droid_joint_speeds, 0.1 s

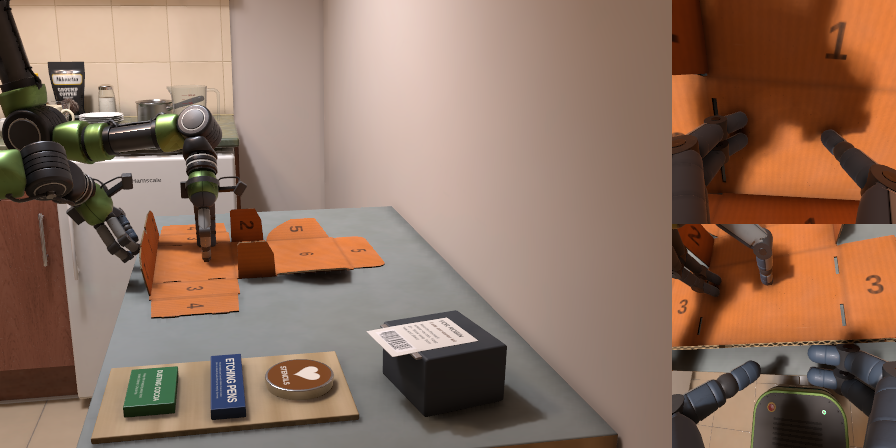R joints -22 -31 121 48 -51 76, 363 -45 48, 56 18 -81, 11 -98 -14, 40, tips 0 -29 129, 12 29 131, -12 28 131. L joints -16 6 92 38 -86 107, 486 39 19, 1 1 -100, 1 -100 -1, 73, tips 0 46 145, 12 -44 146, -12 -44 146. Torso joints 658. Base. Camera 523 -1341 444, 15 95 -27, 99 -16 0

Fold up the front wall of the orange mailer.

[0.24, 0.33, -0.18, 0.00, -0.44, 0.07, 0.69, 0.000, 0.000, 0.000, 0.000, 0.000, 0.000, 0.000, 0.000, 0.000, 0.00, 0.00, 0.00, 0.00, 0.00, 0.00, 0.43, 0.000, 0.000, 0.000, 0.000, 0.000, 0.000, 0.000, 0.000, 0.000, 0.000, 0.000, 0.000, 0.00]
